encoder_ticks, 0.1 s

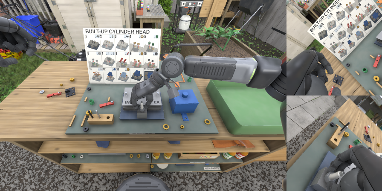R joints 98 31 -98 104 110 -51 -28, 381 4 88, 0 -1 -100, -6 100 -1, 13, tips 14 33 123, 24 62 126, 6 60 124, -10 41 60, -21 40 54. L joints 121 75 -76 112 98 -93 25, 366 332 321, -1 1 -100, -97 26 1, 17, tips 17 -24 106, 17 -70 108, 6 -44 74, -10 -40 66, -22 -39 59. Torso joints 271. Base. Head 0 45. Camera 72 -1 494, 68 0 -73, 0 -100 0
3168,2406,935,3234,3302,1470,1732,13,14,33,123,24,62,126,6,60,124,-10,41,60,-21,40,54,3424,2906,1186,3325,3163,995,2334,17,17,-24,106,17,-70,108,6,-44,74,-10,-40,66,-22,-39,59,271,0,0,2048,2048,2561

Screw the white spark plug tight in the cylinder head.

3235,2423,858,3326,3121,1572,2088,0,18,50,117,22,51,121,6,53,122,-10,42,57,-21,41,52,3424,2905,1185,3325,3163,995,2333,18,17,-24,106,16,-70,108,6,-44,74,-10,-41,66,-21,-39,59,271,0,0,2048,2049,2561
